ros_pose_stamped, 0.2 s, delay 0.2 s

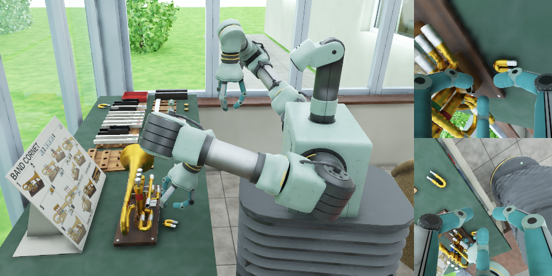R 280 -278 317, 0 0 -100, -63 78 0, 31, tips 0 -24 147, 21 12 147, -20 12 147. L 451 -21 72, 49 9 -87, -86 -14 -50, 32, tips 0 25 133, 20 -12 132, -20 -11 132. Base. Camera 224 880 735, 10 -90 -43, -99 -11 0
right_pose: {position: {x: 0.2801, y: -0.2782, z: 0.3172}, orientation: {x: -0.331, y: 0.944, z: 0.002, w: 0.001}}
right_gripper: {position: 0.0314}
right_thumb: {thumb_x: 0.0000, thumb_y: -0.0241, thumb_z: 0.1468}
right_index: {index_x: 0.0206, index_y: 0.0121, index_z: 0.1466}
right_middle: {middle_x: -0.0201, middle_y: 0.0116, middle_z: 0.1470}
left_pose: {position: {x: 0.4509, y: -0.0208, z: 0.0717}, orientation: {x: -0.737, y: 0.625, z: -0.164, w: 0.199}}
left_gripper: {position: 0.0315}
left_thumb: {thumb_x: 0.0000, thumb_y: 0.0247, thumb_z: 0.1330}
left_index: {index_x: 0.0201, index_y: -0.0117, index_z: 0.1323}
left_middle: {middle_x: -0.0204, middle_y: -0.0115, middle_z: 0.1325}
base: {forward: 0.0000, left: 0.0000, turn_left: 0.000}

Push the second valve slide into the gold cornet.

right_pose: {position: {x: 0.2803, y: -0.2775, z: 0.3173}, orientation: {x: -0.331, y: 0.944, z: 0.001, w: 0.001}}
right_gripper: {position: 0.0320}
right_thumb: {thumb_x: 0.0000, thumb_y: -0.0247, thumb_z: 0.1472}
right_index: {index_x: 0.0211, index_y: 0.0118, index_z: 0.1466}
right_middle: {middle_x: -0.0204, middle_y: 0.0117, middle_z: 0.1471}
left_pose: {position: {x: 0.4172, y: -0.0060, z: 0.0409}, orientation: {x: -0.724, y: 0.685, z: -0.033, w: 0.074}}
left_gripper: {position: 0.0446}
left_thumb: {thumb_x: 0.0000, thumb_y: 0.0303, thumb_z: 0.1329}
left_index: {index_x: 0.0263, index_y: -0.0150, index_z: 0.1324}
left_middle: {middle_x: -0.0266, middle_y: -0.0157, middle_z: 0.1325}
